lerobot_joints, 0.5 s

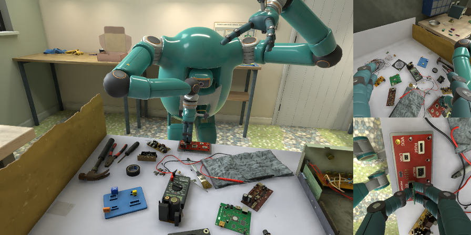R joints 92 46 -88 139 -118 87 -48, 285 -84 44, 7 -3 -100, 96 -28 7, 0, tips 0 -8 144, 12 9 146, -12 9 146. L joints 97 63 -20 127 -94 80 -59, 458 44 468, 50 -66 -56, -81 -58 -3, 126, tips 0 75 145, 12 -74 147, -12 -74 147. Torso joints 400. Base. Camera 1112 -247 525, -90 12 -41, 12 99 2
{"right_j1.pos": 92.1, "right_j2.pos": 45.8, "right_j3.pos": -88.0, "right_j4.pos": 138.8, "right_j5.pos": -118.4, "right_j6.pos": 87.4, "right_j7.pos": -48.4, "right_grip.pos": 0, "right_thumb_x.pos": 0.0, "right_thumb_y.pos": -7.7, "right_thumb_z.pos": 144.5, "right_index_x.pos": 11.5, "right_index_y.pos": 8.7, "right_index_z.pos": 146.1, "right_middle_x.pos": -11.5, "right_middle_y.pos": 8.7, "right_middle_z.pos": 145.9, "left_j1.pos": 96.9, "left_j2.pos": 62.7, "left_j3.pos": -20.4, "left_j4.pos": 126.9, "left_j5.pos": -93.9, "left_j6.pos": 80.4, "left_j7.pos": -58.6, "left_grip.pos": 100, "left_thumb_x.pos": 0.0, "left_thumb_y.pos": 75.1, "left_thumb_z.pos": 145.4, "left_index_x.pos": 11.5, "left_index_y.pos": -74.1, "left_index_z.pos": 146.5, "left_middle_x.pos": -11.5, "left_middle_y.pos": -74.1, "left_middle_z.pos": 146.5, "t1.pos": 400.4, "forward.pos": 0.0, "left.pos": 0.0, "turn_left.pos": 0.0}

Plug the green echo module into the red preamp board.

{"right_j1.pos": 91.1, "right_j2.pos": 45.6, "right_j3.pos": -88.8, "right_j4.pos": 138.1, "right_j5.pos": -119.7, "right_j6.pos": 86.8, "right_j7.pos": -48.8, "right_grip.pos": 0, "right_thumb_x.pos": 0.0, "right_thumb_y.pos": 17.4, "right_thumb_z.pos": 129.4, "right_index_x.pos": 11.5, "right_index_y.pos": -12.2, "right_index_z.pos": 136.1, "right_middle_x.pos": -11.5, "right_middle_y.pos": -12.0, "right_middle_z.pos": 135.4, "left_j1.pos": 97.0, "left_j2.pos": 62.6, "left_j3.pos": -20.4, "left_j4.pos": 126.8, "left_j5.pos": -93.9, "left_j6.pos": 80.4, "left_j7.pos": -58.6, "left_grip.pos": 100, "left_thumb_x.pos": 0.0, "left_thumb_y.pos": 75.2, "left_thumb_z.pos": 145.4, "left_index_x.pos": 11.5, "left_index_y.pos": -74.1, "left_index_z.pos": 146.5, "left_middle_x.pos": -11.5, "left_middle_y.pos": -74.1, "left_middle_z.pos": 146.5, "t1.pos": 400.0, "forward.pos": 0.0, "left.pos": 0.0, "turn_left.pos": 0.0}
